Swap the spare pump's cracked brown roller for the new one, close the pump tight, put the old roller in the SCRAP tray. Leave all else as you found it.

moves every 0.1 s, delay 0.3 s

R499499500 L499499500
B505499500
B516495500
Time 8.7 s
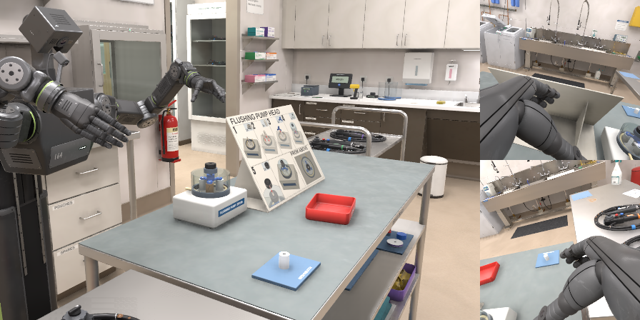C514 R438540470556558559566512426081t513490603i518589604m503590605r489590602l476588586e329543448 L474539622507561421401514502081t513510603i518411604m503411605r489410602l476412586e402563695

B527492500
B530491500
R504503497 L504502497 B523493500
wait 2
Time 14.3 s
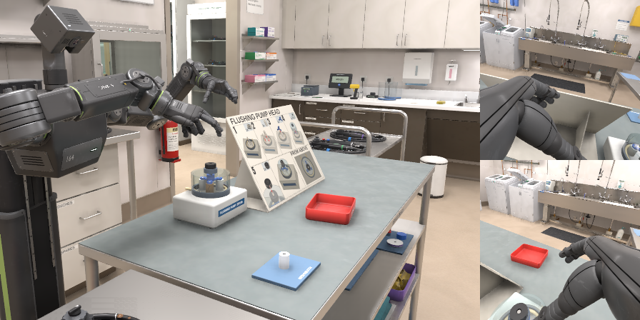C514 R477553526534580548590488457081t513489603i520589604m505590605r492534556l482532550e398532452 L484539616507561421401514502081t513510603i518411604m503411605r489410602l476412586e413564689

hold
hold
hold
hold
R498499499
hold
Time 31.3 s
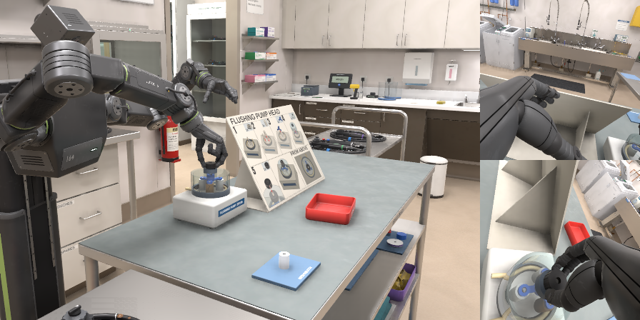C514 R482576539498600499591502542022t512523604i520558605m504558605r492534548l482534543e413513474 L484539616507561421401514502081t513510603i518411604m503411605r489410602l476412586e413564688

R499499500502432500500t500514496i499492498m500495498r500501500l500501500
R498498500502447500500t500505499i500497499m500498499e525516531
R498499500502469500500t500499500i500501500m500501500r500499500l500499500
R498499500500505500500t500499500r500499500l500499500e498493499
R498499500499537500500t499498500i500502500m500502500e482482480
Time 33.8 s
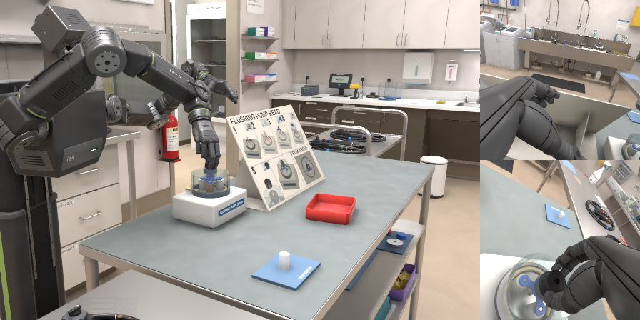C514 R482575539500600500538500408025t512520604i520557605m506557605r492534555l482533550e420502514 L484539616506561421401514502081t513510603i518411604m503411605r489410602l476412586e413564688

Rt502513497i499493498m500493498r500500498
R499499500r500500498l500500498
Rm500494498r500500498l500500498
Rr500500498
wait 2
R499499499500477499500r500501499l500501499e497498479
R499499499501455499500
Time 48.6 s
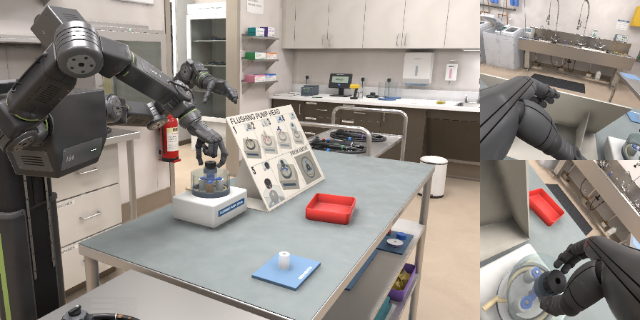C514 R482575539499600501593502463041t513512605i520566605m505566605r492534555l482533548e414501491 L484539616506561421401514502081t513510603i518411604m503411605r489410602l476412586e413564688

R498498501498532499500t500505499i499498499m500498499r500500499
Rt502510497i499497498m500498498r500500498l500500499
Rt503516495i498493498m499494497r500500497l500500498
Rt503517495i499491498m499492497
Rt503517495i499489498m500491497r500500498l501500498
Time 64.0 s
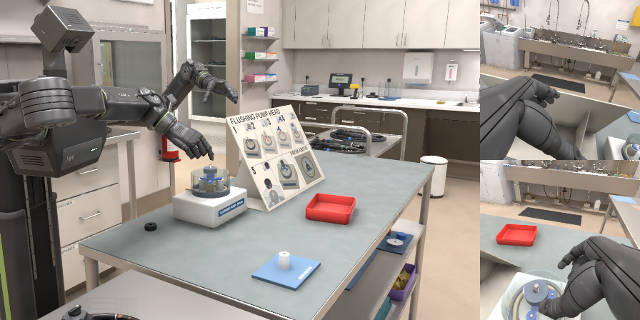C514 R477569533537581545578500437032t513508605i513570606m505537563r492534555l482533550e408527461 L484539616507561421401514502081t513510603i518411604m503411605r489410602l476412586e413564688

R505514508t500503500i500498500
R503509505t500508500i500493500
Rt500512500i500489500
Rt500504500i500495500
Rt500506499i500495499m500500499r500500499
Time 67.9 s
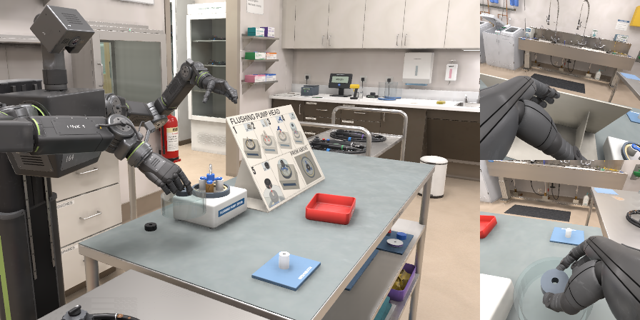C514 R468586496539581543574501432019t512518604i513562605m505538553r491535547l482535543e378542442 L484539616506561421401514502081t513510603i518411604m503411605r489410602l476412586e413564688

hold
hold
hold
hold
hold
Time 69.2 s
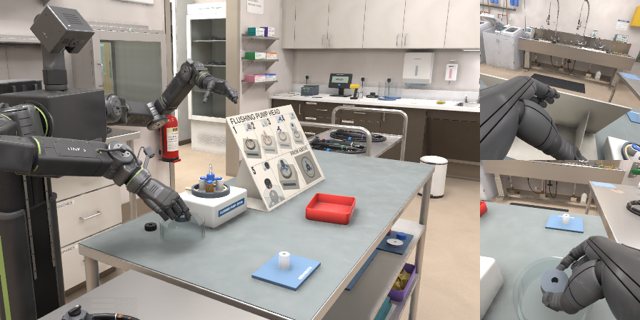C514 R468596494539582542573500431019t513518604i513562605m505538553r491536547l482535543e379545442 L484539616506561421401514502081t513510603i518411604m503411605r489410602l476412586e413564688

R499508500t501513497i501487497
R499505500t500504499i500495499
Rt500499500i500501500
Rt500499500i500501500
R499500500t500499500i500502500
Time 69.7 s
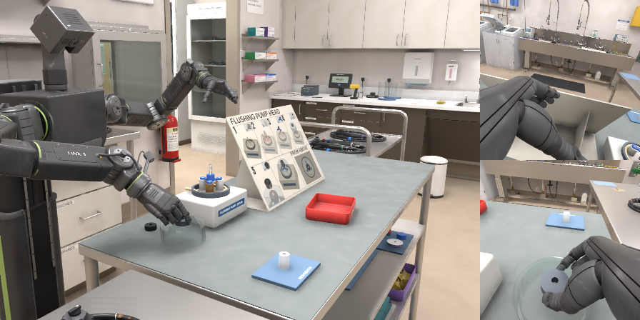C514 R468599494540581543573500431020t513518604i513562605m505538553r491536547l482535543e379546442 L484539616506561421401514502081t513510603i518411604m503411605r489410602l476412586e413564688

Rt500498500i500502500
Rt500494500i500506500m500500501r500499501l500499501
Rt500491500i500507500m500499505l500500502
Rt500493500m500498506r500498505l500499503
Rm500499506r500499504l501498505
R498499499t500504500i500497500m500500506r500499507l501498505
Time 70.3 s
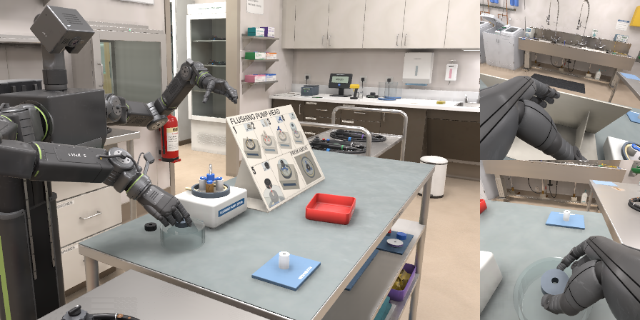C514 R468600495540581543573500431025t513514604i513566605m505538553r491536547l482535543e379547442 L484539616506561421401514502081t513510603i518411604m503411605r489410602l476412586e413564688

R495493496t500506500i500495500l501499504
R492485493i500495500
R490478493t500505500i500495500
R491474498t500502500i500497500
R496474510500501500500t500508499i500492499m500500498r500500499l500500499
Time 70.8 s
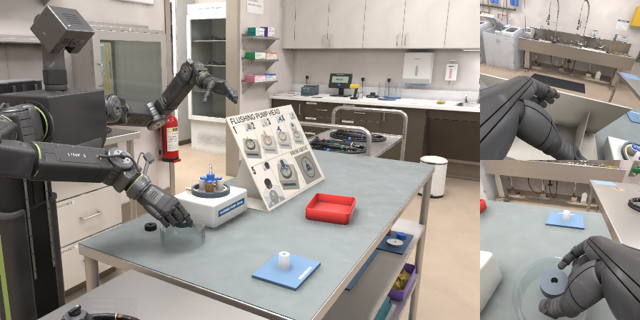C514 R467599494540581542573500431029t513510604i513569605m505536562r491534554l482533549e378547442 L484539616506561421401514502081t513510603i518411604m503411605r489410602l476412586e413564688

R502475524t500499500i500499500m500500499r501500500l501500500e522486507
R508475539500502500500t500506499i500493499r500500499l500500499e539483512
R512474549500502500500t500498500i500502500m500500501r500500501l500500501e551480519
R515474556500503500500e558478525
R516475559e561472535
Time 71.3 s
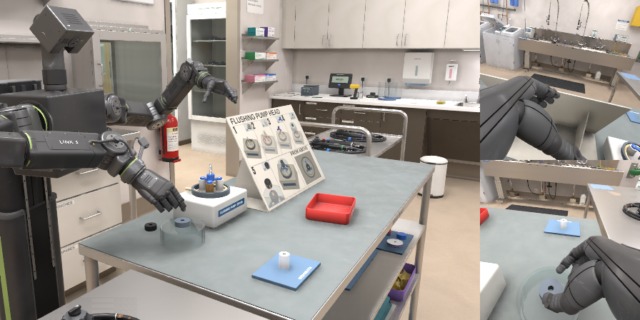C514 R465589496540581542572500431019t513517604i513561605m505536561r492534555l482533550e376543441 L484539616507561421401514502081t513510603i518411604m503411605r489410602l476412586e413564688

R515476559500502500500e557462542
R514478555500502500500e548453547
R512481547500502500500l500500499e537454546
R510485538500502499500e526461540
R506490524e516475528
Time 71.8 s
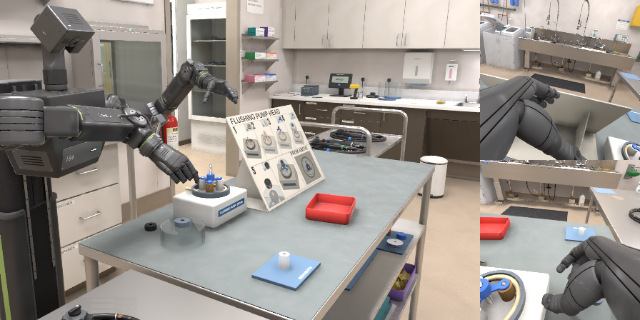C514 R472579519542581541570500428021t513516604i513563605m505536562r492534556l482533551e400532453 L484539616506561421401514502081t513510603i518411604m503411605r489410602l476412586e413564688

hold
R500498503500500500500
R499499499
hold
hold
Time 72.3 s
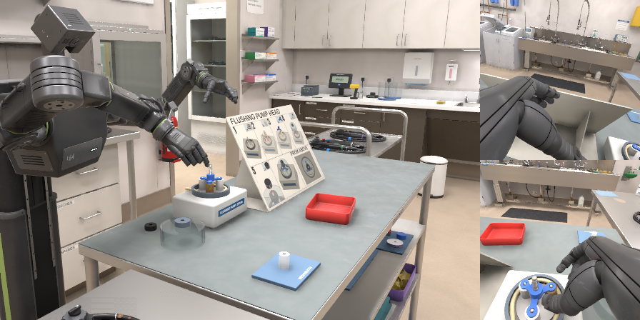C514 R476573534543581539568500427021t513515604i513563605m505536562r492534556l482533550e411518468 L484539616506561421401514502081t513510603i518411604m503411605r489410602l476412586e413564688

R503507503
R507515507
R510522510
R511522510
R509519508
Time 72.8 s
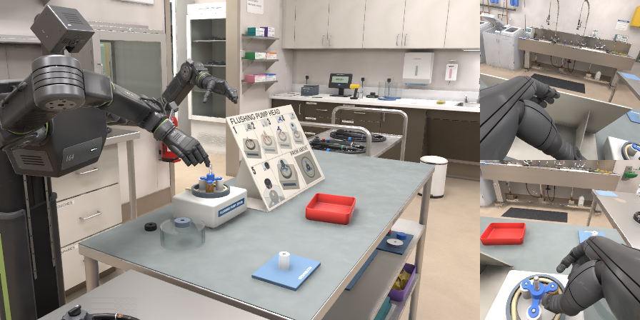C514 R477575534543581539568500427021t513515604i513563605m505536562r492534556l482533550e411518468 L484539616507561421401514502081t513510603i518411604m503411605r489410602l476412586e413564688

R506515506t500502500i500498500
R503509504t500508500i500493500
R501505502t500511500i500489500
Rt500511500i500490500
Rt500501500i500499500
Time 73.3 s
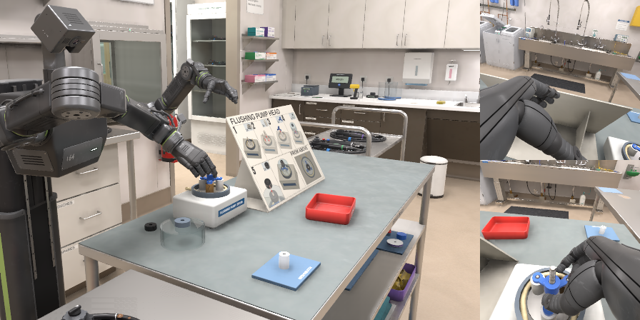C514 R481583538543581539568500427020t513516604i513562605m505536562r492534556l482533550e418523473 L484539616506561421401514502081t513510603i518411604m503411605r489410602l476412586e413564688

Rt500505498i501495498m500500498r500500498l501500499
Rt501509497i502490497m500500497l501500498
Rr500500497
Rt501510497i501490497m500500497l501500498
Rm500500497r500500498l500500498
Ri501490497r500500498
R498500499m500500497r500500498l500500498
hold
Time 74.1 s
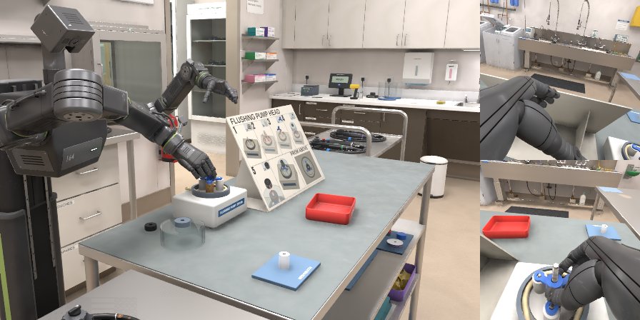C514 R481584539543581539568500427008t513525604i514554605m505537559r492534553l483533548e418524474 L484539616506561421401514502081t513510603i518411604m503411605r489410602l476412586e413564688

Rm500500498r500500498l500501498
Rm500500498r500500498
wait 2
R498490499m500501499r500501499l500501499e497492501
R499480499e494486501
R499467499e491481501
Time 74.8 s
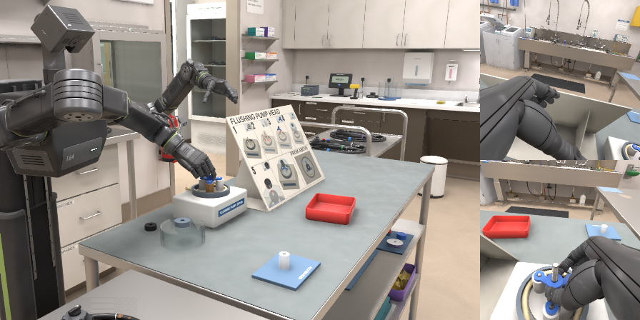C514 R481584539543581539568500427008t513525604i513554605m505537554r492533549l482534544e418524473 L484539616506561421401514502081t513510603i518411604m503411605r489410602l476412586e413564688

R499461499e489480499
R502462496500498500500r500501499e487483495
R506469490500496500500
R515481480500493500500
R523492471500491500500
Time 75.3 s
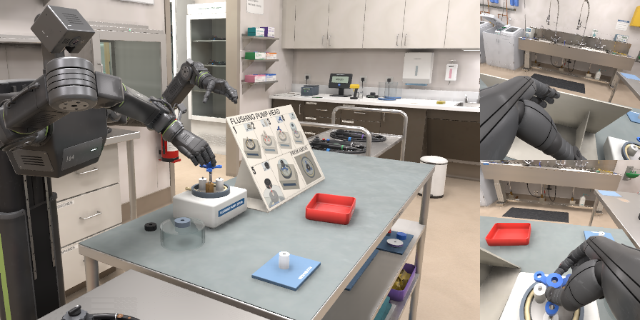C514 R481573539543581539568500427008t513525604i513554605m505538553r492534548l482535543e416519473 L484539616507561421401514502081t513510603i518411604m503411605r489410602l476412586e413564688

R531503463500489500500r499501499
R535510458501488500500e490519479
R534517458501487499500e493520483
R532523461500487499500
R527530466500487499500
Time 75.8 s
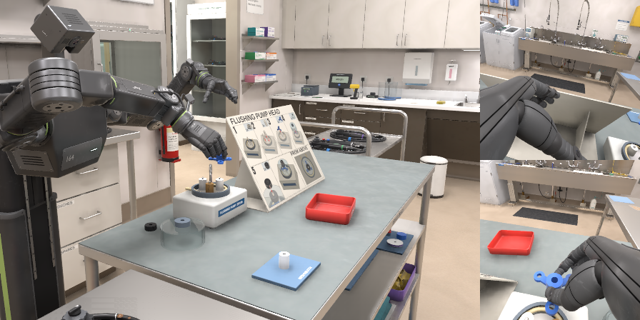C514 R490568529537582544576500435008t513525604i513554605m505538553r492536547l482535543e410519467 L484539616507561421401514502081t513510603i518411604m503411605r489410602l476412586e413564688

R523537471500488499500
R518545477500488499500e507526497
R514550481500488499500e508527499
R511554485500487499500e510527502
R508554488500488499500e511527504
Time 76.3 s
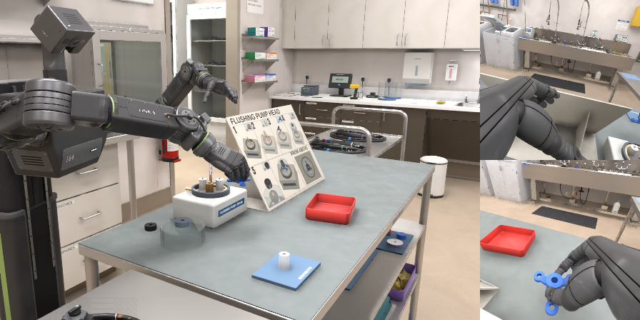C514 R503580515528582551587501451008t513525604i513554605m505538553r491536547l482535543e409528461 L484539616507561421401514502081t513510603i518411604m503411605r489410602l476412586e413564688

R505548492500489499500
R503540495500492500500
R501525497500495500500
hold
hold
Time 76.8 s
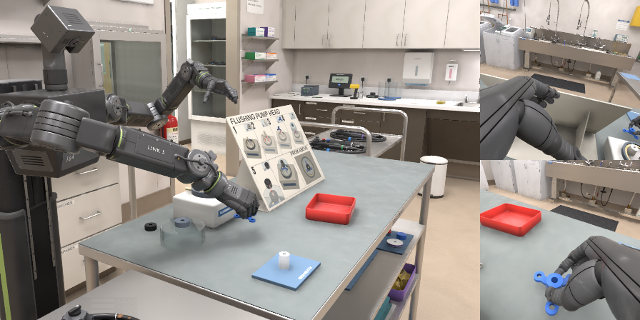C514 R507602509519581555595500468008t513525604i513554605m505538553r491536547l482535543e413539462 L484539616507561421401514502081t513510603i518411604m503411605r489410602l476412586e413564688

hold
R498500500
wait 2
R499503500
R499507501
R499509501
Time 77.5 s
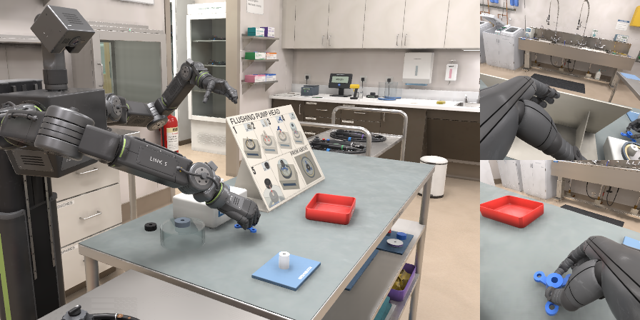C514 R508606509517581555595500470008t513525604i513554605m505538553r491536547l482535543e414542463 L484539616506561421401514502081t513510603i518411604m503411605r489410602l476412586e413564688

R499507501t500507498i501492498
R499505500t500502499i500497499
Rt500499500i500501500
Rt500499500
R498500500t500499500i500502500
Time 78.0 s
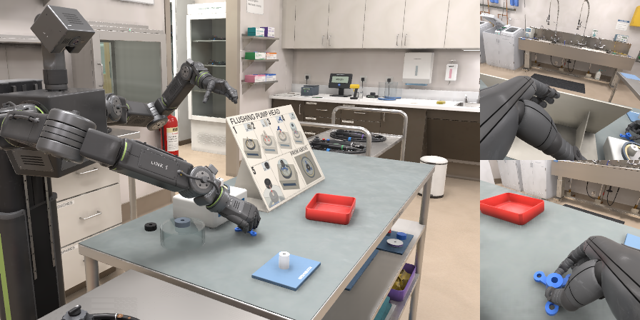C514 R508609509517581555596500470008t513525604i513554605m505538553r491536547l482535543e415544463 L484539616506561421401514502081t513510603i518411604m503411605r489410602l476412586e413564688

Rt500498500i500502500
Rt500494500i500506500m500500501r500499501l500500501
Rt500493500i500507500m500499505l500499503
Rt500494501m500500505r500499505
Rm500500505r500499504l501498503
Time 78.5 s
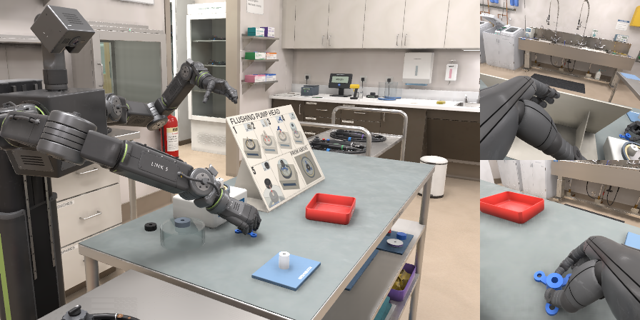C514 R508610509517581556595500470012t513522604i513556605m505538553r491536547l482535543e415544464 L484539616506561421401514502081t513510603i518411604m503411605r489410602l476412586e413564688

Ri500502500m500500505l501499503
R498498498i500500501r500498503
R497491494r500499503l501499502
R495483489500501499500i500499500m500500501r500500502l500500501
R492475487500503500500r500500501l500500501e487493488
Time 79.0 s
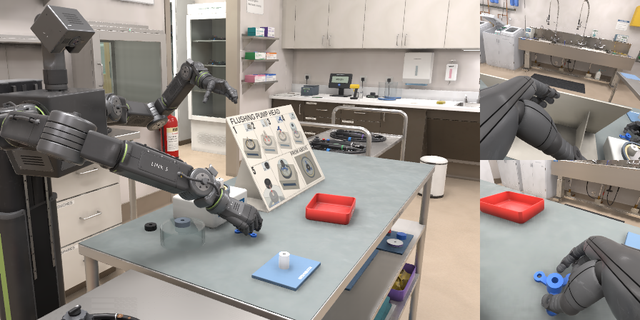C514 R508610509517581555595500470023t513515605i513564605m505537560r491534552l482533548e415544463 L484539616506561421401514502081t513510603i518411604m503411605r489410602l476412586e413564688

R488468488500505500500r500501501
R482462497500508500500l500500501
R476458507500511500500
R472456518500513500500r500500501
R469458525500514500500
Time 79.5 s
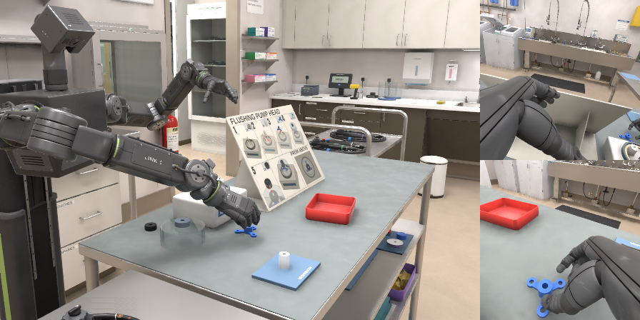C514 R506603505519582555595500467022t513515605i513563605m505537562r491533554l482533549e411541460 L484539616506561421401514502081t513510603i518411604m503411605r489410602l476412586e413564688

R465463529500514500500e492482498
R462469531500514500500e496483501
R459476533500514500500e500484504
R457483533499513500500e505486508
R460490530499512501500e509487511
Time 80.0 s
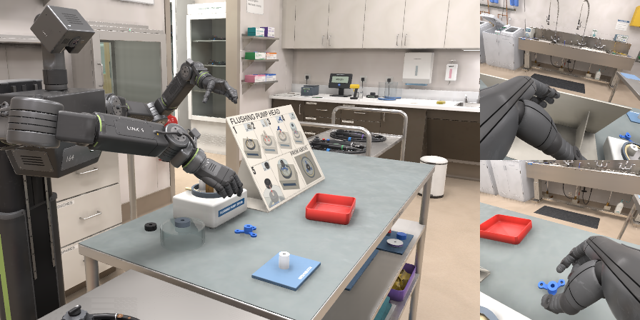C514 R495585512529582550587500451022t513515605i513563605m505537562r492534556l482533550e404535455 L484539616506561421401514502081t513510603i518411604m503411605r489410602l476412586e413564688

R466495525500509501500e509486512
R478498515500506501500e507489509
hold
hold
hold
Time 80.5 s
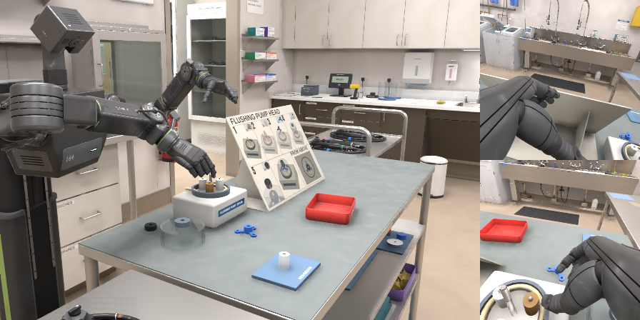C514 R479578525538582543576499435022t513515605i513563605m505537562r492534556l482533550e405528458 L484539616506561421401514502081t513510603i518411604m503411605r489410602l476412586e413564688

hold
R499501501
R502508504
R506516508
R508522511
R510523512
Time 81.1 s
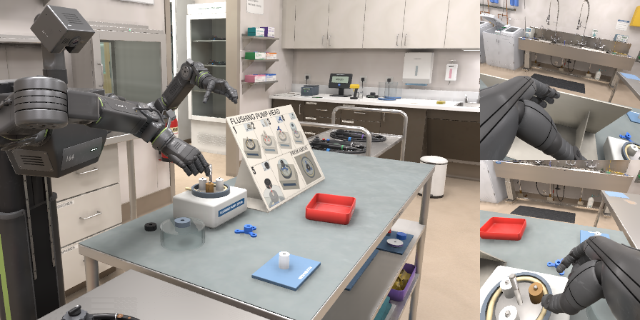C514 R476578526538582542574500433022t513515605i513563605m505537562r492534556l482533550e406527459 L484539616506561421401514502081t513510603i518411604m503411605r489410602l476412586e413564688

R508520510
R506515508501500500500t500503500i500498500e511506509
R503509504t500509500i500492500e506503505
Rt500512500i500489500
R499502500
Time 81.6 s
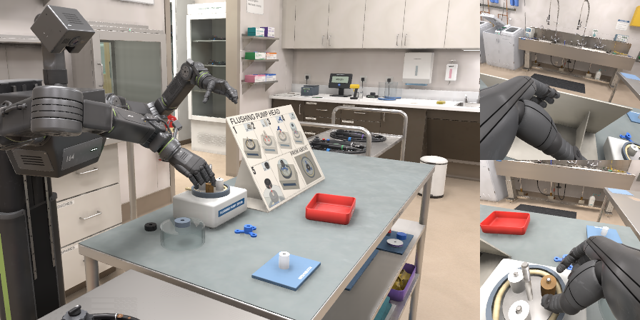C514 R480586531538582542575500433022t513515605i513563605m505537562r492534556l482533550e412532463 L485539616507561421401514502081t513510603i518411604m503411605r489410602l476412586e413564688

R499500500t500505499i500496499r500500499
Rt500508497i501492497m500500498r500500498l501500498
Rt501510496i502489496m500500497r500500497
hold
Rt501511497i502489497m500500497r500500498l501500498
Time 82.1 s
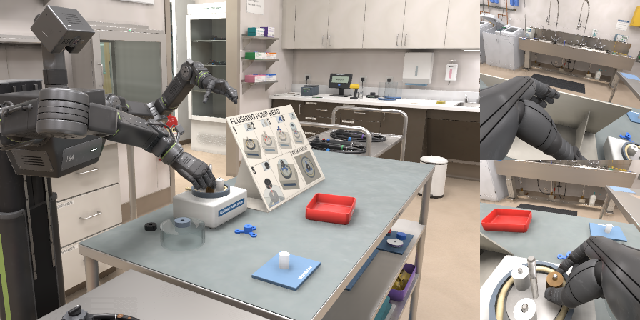C514 R481589532538582543575500433009t513524605i513555606m505537562r492534555l482533550e414532465 L484539616507561421401514502081t513510603i518411604m503411605r489410602l476412586e413564688

R498494499r500500498
R498484499m500500497r500500498l501500498
R499473499r500500498l500500498
R499465499
R501467493m500500498r500500498l500500498e490482497
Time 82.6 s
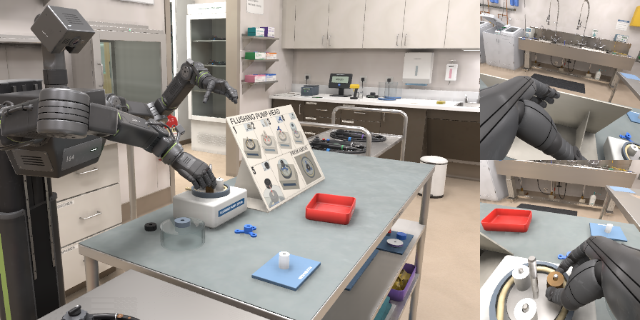C514 R481589532538582543575500433008t513525604i513554605m506537558r492533552l483533547e414532465 L484539616506561421401514502081t513510603i518411604m503411605r489410602l476412586e413564688

R505478482500502500500
R511492468500503500500
R516506457500504500500m500501498r500501499l500501499
R519517448500505500500e485515482
R521524443500506499500e486518483
